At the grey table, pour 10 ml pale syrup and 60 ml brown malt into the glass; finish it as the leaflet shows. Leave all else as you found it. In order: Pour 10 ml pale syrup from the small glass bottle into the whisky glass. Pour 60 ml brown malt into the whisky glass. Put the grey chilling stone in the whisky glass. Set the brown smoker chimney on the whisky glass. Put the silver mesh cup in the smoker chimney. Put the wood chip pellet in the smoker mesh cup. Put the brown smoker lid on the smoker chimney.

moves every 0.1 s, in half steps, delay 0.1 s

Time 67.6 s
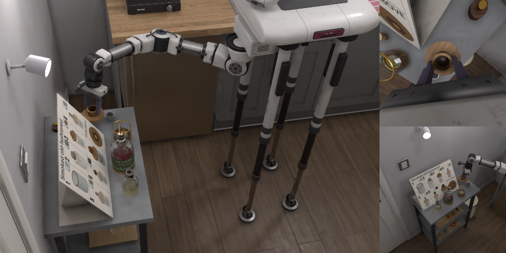C546 R411847608490598482410499545044e477810683

R582442481499468498500
R586462461499468498500
R584480444501468497500
R578496436502468499500
R569506436500470500500
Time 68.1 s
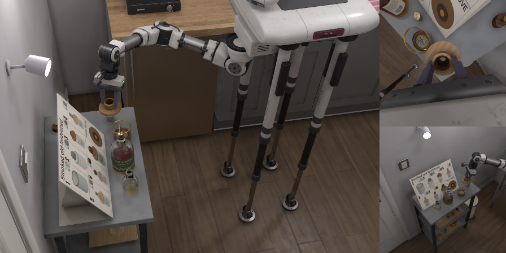C546 R431836599496598480402500518044e478806684

R546514454499480498500
R525516474499488498500
R509512491
hold
hold
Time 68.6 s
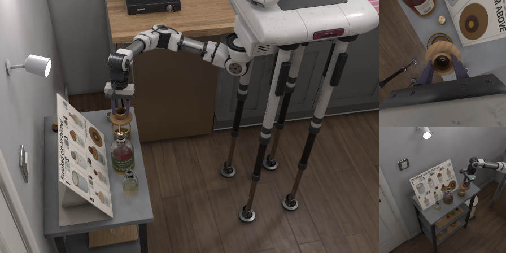C546 R440839591499598479400500505044e477808681

R500500500
hold
R500500496
R500498491
R500498487
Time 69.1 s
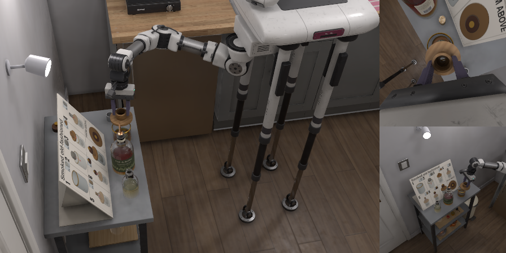C546 R440839591499598479400500505044e477808681

R500500487
R500500487
R501498488
R501498488
R501500488
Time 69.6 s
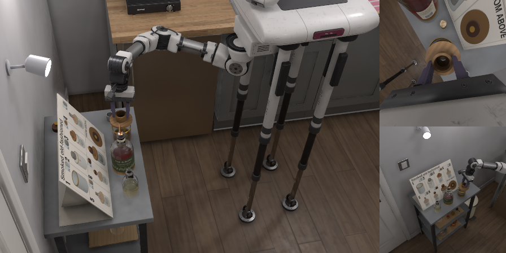C546 R440839587499598479400500505044e476807678

R500502487
R500502487
R501502488
R500502491
R499504494
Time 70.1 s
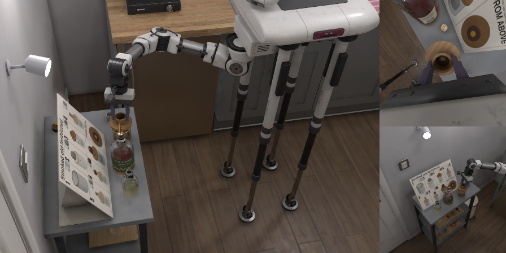C546 R440840584499598479400500505044e476807675

R500508496
R502512499
R502514499
R500512500
R500512500
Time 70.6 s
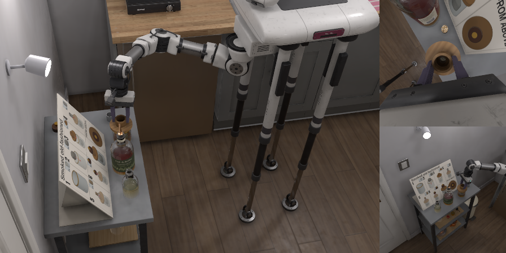C546 R440842583499598479400500505044e476809675

R500510500
R498506501
R498502501
hold
hold
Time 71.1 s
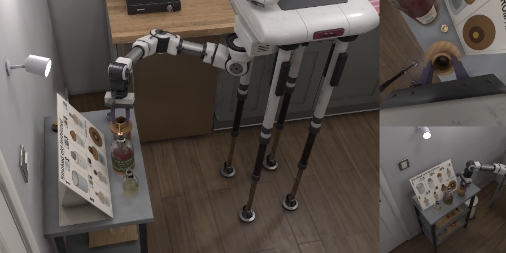C546 R440844584499598479400500505044e476809675

R500502500500500500518
hold
hold
hold
hold
